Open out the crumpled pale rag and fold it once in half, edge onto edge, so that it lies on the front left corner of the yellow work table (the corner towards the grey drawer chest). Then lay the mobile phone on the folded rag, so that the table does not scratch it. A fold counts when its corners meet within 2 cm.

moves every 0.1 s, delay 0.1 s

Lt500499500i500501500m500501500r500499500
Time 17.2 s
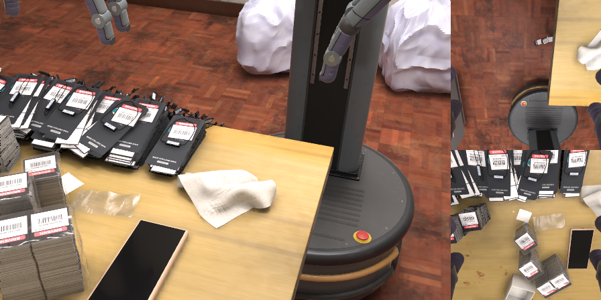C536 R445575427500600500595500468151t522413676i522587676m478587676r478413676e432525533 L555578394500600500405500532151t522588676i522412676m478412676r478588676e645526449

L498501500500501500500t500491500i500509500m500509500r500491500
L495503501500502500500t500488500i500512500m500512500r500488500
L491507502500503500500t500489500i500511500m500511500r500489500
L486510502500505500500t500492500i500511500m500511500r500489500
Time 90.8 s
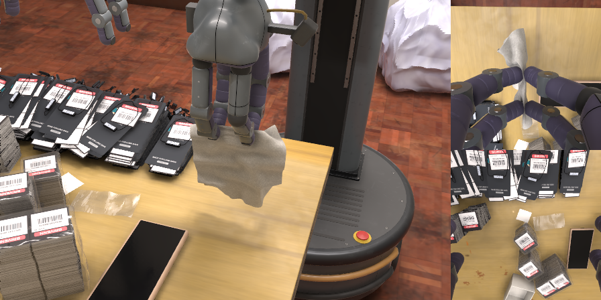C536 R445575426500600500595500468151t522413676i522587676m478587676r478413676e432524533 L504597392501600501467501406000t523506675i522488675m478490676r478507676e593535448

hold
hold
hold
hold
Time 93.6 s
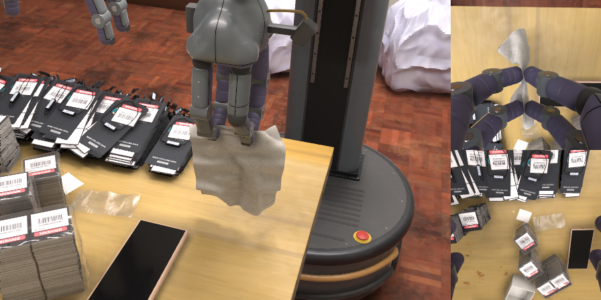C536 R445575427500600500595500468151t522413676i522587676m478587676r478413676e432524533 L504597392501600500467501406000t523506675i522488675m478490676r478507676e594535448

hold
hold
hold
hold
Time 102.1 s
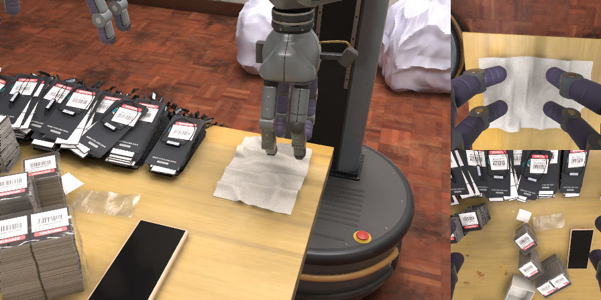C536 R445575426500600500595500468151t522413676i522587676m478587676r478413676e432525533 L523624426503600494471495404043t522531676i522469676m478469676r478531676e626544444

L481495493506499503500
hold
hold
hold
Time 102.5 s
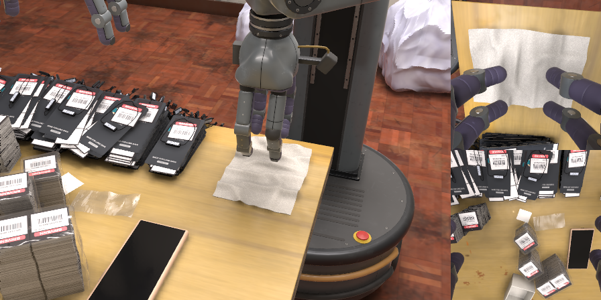C536 R445574427500600500595500468151t522413676i522587676m478587676r478413676e432525533 L518623425500600500472500404043t522531676i522469676m478469676r478531676e622546444

hold
hold
L500505500500501500500t500498499i500504499m500503499r500496499
L500510499500502500500t500494499i500510498m500509498r500491498
L501517497500504500500t500498499i500504499m500503499r500496499
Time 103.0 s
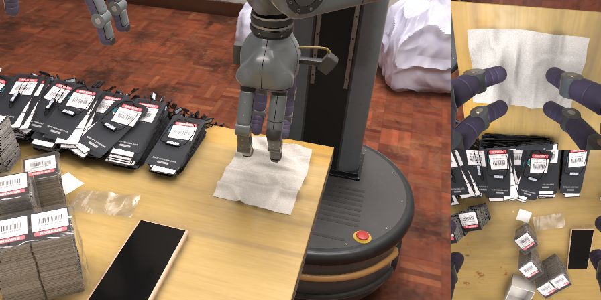C536 R445574427500600500595500468151t522413676i522587676m478587676r478413676e432525533 L518624425500600500471500404040t522530675i522471676m478470675r478529676e622547444

L501521497500505501500t500494499i500508498m500508498r500492498
L501522498t500502501i500495501m500496501r500504501
L500519499499501500500
L500513500t500504501e497501500
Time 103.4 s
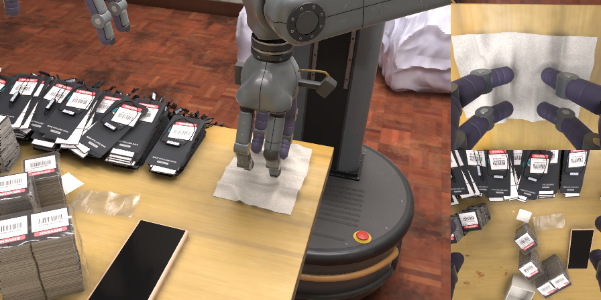C536 R445575426500600500595500468151t522413676i522587676m478587676r478413676e432525533 L519633423500600500467500406032t522527675i522475675m478475675r478525675e621550444

L500509501
hold
hold
L500503500m500499501r500501501
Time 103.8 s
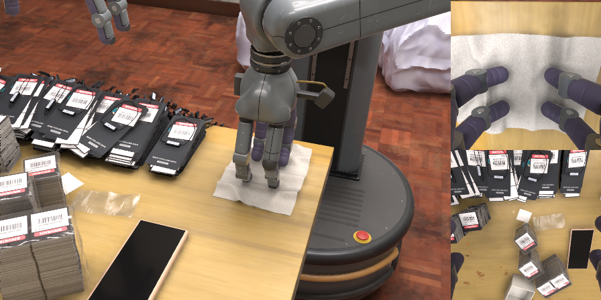C536 R445574427500600500595500468151t522413676i522587676m478587676r478413676e432525533 L519635423500600499466499406039t522529676i522471675m478471675r478528676e621550444

Li500499501
Lt500496500i500503501m500502501r500497501
Lt500495500i500504500m500504500r500495500
L500504500i500505500m500504500r500495500
Lt500495500i500505500m500505500r500494500
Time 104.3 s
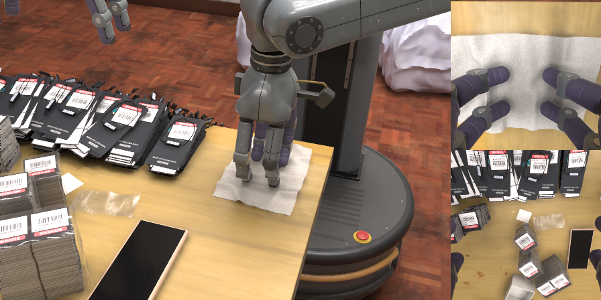C536 R445574427500600500595500468151t522413676i522587676m478587676r478413676e432525533 L518635423500600499466499406032t522525676i522474676m478473676r478525676e621550444

Lt500496500i500504500r500495500
L501505500t500495500i500504500m500504500r500495500
Lt500496500i500504500m500504500r500495500
Lt500496500m500504500r500496500
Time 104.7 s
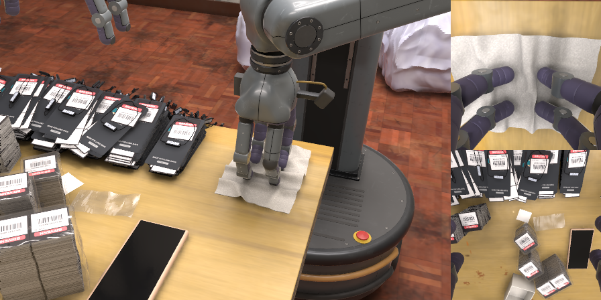C536 R445574427500600500595500468151t522413676i522587676m478587676r478413676e432525533 L518635423500600499467499406022t522520676i522478675m478478675r478520676e621550444

Lt500496500i500504500m500504500r500496500
Lt500496501i500503501m500503501r500496501
Lt500496501i500503501m500503501r500496501
Lt500495500i500504500m500504500r500496500
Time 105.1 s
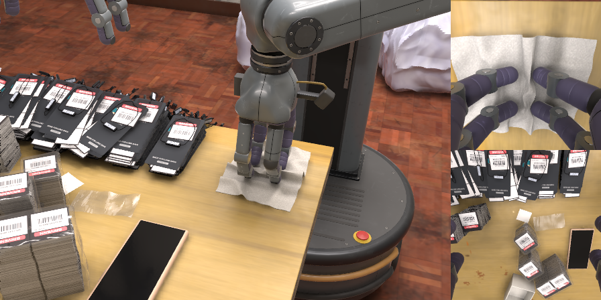C536 R445574427500600500595500468151t522413676i522587676m478587676r478413676e432525533 L518635423500600499467499406013t522515676i522483676m478482676r478515676e621550444

Lt500494500i500505500m500505500r500495500
Lt500494500i500505500m500505500r500495500
Lt500495500r500495500
Lt500495500i500504500m500504500r500495500
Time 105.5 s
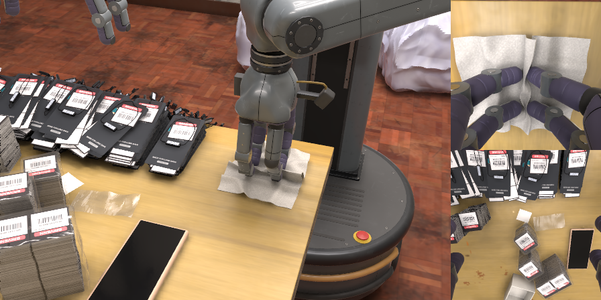C536 R445574427500600500595500468151t522413676i522587676m478587676r478413676e432525533 L518635423500600499466499406001t522508676i522488676m478487676r478510676e621550444

Lt500499500i500505500m500505500r500495500
Lr500494500
Lt500497499i500502499m500502499r500498499
Lt500485493i500519491m500519491r500481490
L501506501t500473485i500535479m500535479r500465478
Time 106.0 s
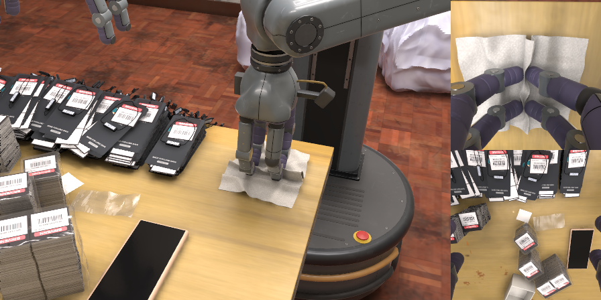C536 R445574427500600500595500468151t522413676i522587676m478587676r478413676e432525533 L518635423499600499467499406000t522508677i522488677m478488677r478508677e621550444

Lt500466478i500546469m500545469r500455467
L501505501r500455468
Lt500467479m500545470
hold
L501505501
L501506501
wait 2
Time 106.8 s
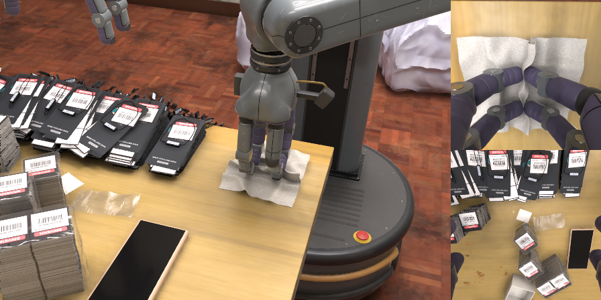C536 R445574427500600500595500468151t522413676i522587676m478587676r478413676e432525533 L518635423500600499467499406000t522506676i522488676m478489676r478507676e621550444

hold
L500497500
L501492501501501500500
L501480501
L500469501501501500500
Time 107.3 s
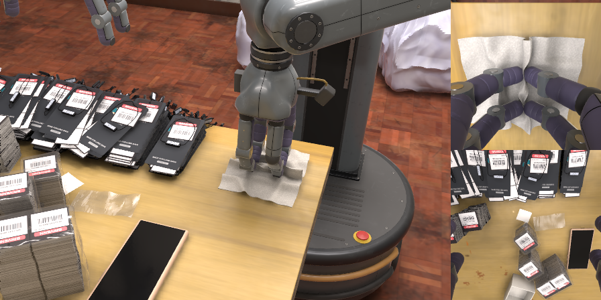C536 R445575426500600500595500468151t522413676i522587676m478587676r478413676e432525533 L519631423500600500466500406000t522506676i522488676m478489676r478507676e622549444

L496462502501505500500
L491464503501511500500
L487471504500518500500
L487481505500523501500
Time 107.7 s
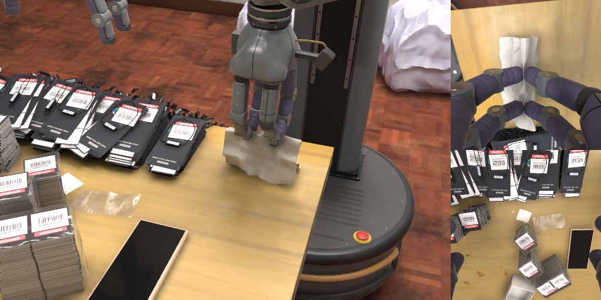C536 R445574427500600500595500468151t522413676i522587676m478587676r478413676e432525533 L515616424500600500451500413000t522506676i522488676m478489676r478507676e620543444

L488490505499525502500
L491496503499526503500
L492499503499526503500
L492499503499526503500
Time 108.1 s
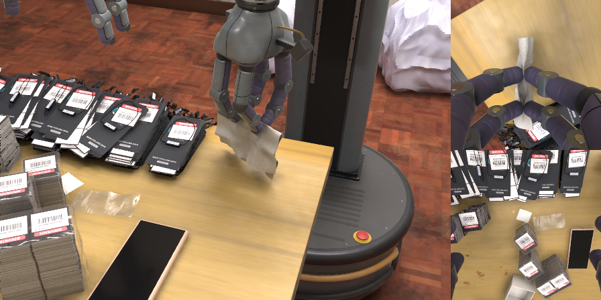C536 R445574427500600500595500468151t522413676i522587676m478587676r478413676e432525533 L511614426496600500422497438000t522506676i522488676m478489676r478507676e618543444

L492499503499527503500
L492499503499527503500
L492499503499526503500
L492499503499526503500
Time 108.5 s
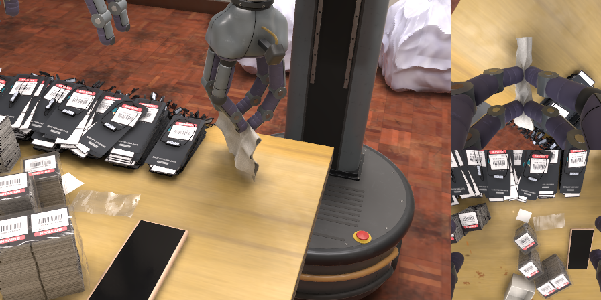C536 R445575427500600500595500468151t522413676i522587676m478587676r478413676e432525533 L507613428492600501404493474000t523506676i522488676m478489676r478507676e617544444

L492500503499526504500
L492499503499526504500
L493499502499526503500
L493499502499524503500
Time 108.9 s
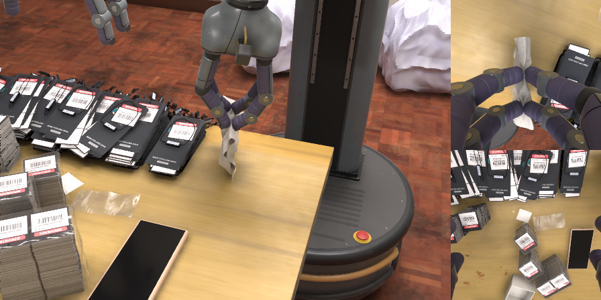C536 R445575427500600500595500468151t522413676i522587676m478587676r478413676e432525533 L503613429488599504402488513000t523506676i522488676m478489676r478507676e616546444

L495500502499518502500
L496499502499512501500
L498499501500506501500
L500500501500502501500
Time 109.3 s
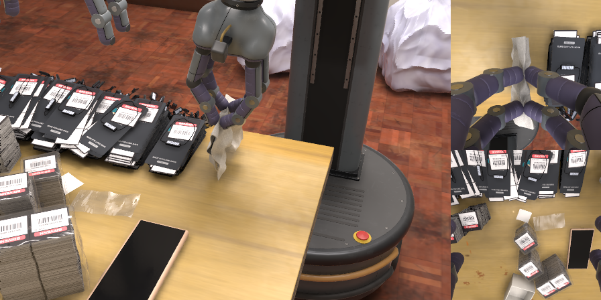C536 R445575427500600500595500468151t522413676i522587676m478587676r478413676e432525533 L501612430487599505406486532000t523506676i522488676m478489676r478507676e615547444

hold
L500500500
hold
hold
hold
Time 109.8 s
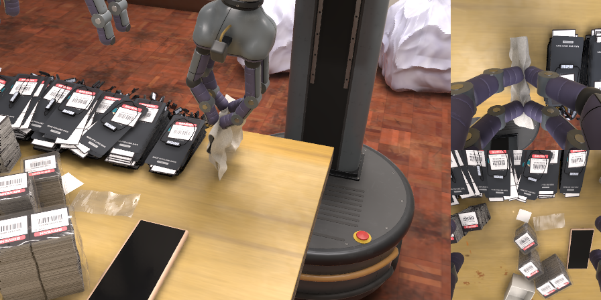C536 R445575427500600500595500468151t522413676i522587676m478587676r478413676e432525533 L501613430486599505406485532000t523506676i522488676m478489676r478507676e615547444

hold
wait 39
L504504499501500505500
L509509497503500510500
L519515493506500516500
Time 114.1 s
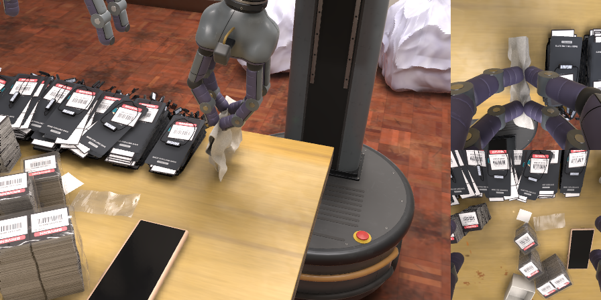C536 R444575427500600500595500468151t522413676i522587676m478587676r478413676e432525533 L503615429480598507408478532000t523506676i522488676m478489676r478507676e621550444

L526518491507500520500e557526508
L532521490505500517500e555525512
L532521490504500513500e546522514
L530522491503500509500
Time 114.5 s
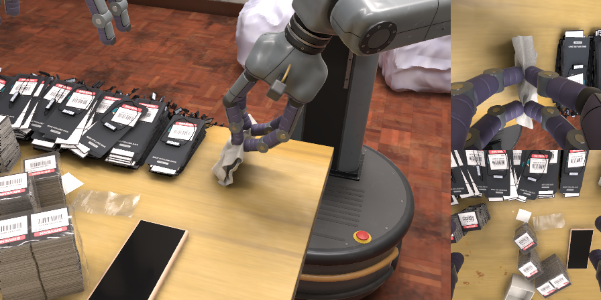C536 R445574426500600500595500468151t522413676i522587676m478587676r478413676e432525533 L514623425457589515416454529000t523506676i522488676m478489676r478507676e643560448

L528522491502500506500
L524519492502500504500
L521515493501500503500
L515511495
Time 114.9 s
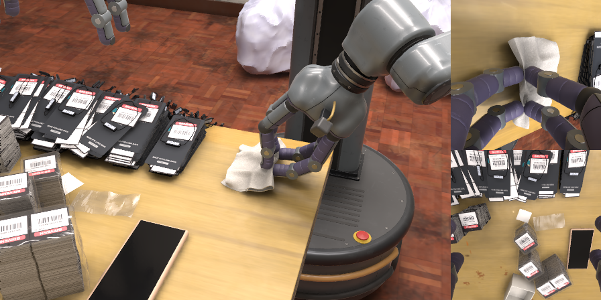C536 R445575426500600500595500468151t522413676i522587676m478587676r478413676e432525533 L525631421451585517419448528000t523506676i522489676m478489676r478507676e654565453

L510507497
L505503499
hold
hold
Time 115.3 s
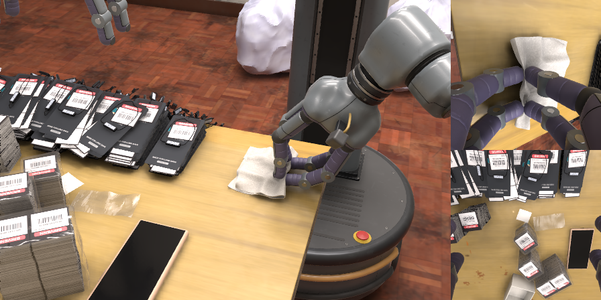C536 R445575427500600500595500468151t522413676i522587676m478587676r478413676e432525533 L528633420451585517419448528000t523506676i522488676m478489676r478507676e656566454

L500500500
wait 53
Li500545470
L500499500501500501500t499476485i500536478m500535478r500466477
L501498500t499499495i500511493m500510493r500492493
L503498500t499519499i500487499m500486499r500517499
L508496498t499523501i500480501m500481501r500523501
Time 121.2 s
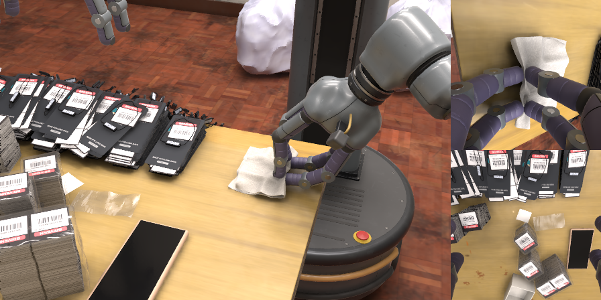C536 R445575426500600500595500468151t522413676i522587676m478587676r478413676e432525533 L528632420450585518420447527000t522509675i522490674m478489674r478508675e656566454

L514492495t500521502i500477502m500478502r500525502
L515483494498500496500t500508501i500489502m500489502r500512502
L513476496497500491500i500497500m500497500r500503500
L506473498497500489500t500499500m500501500
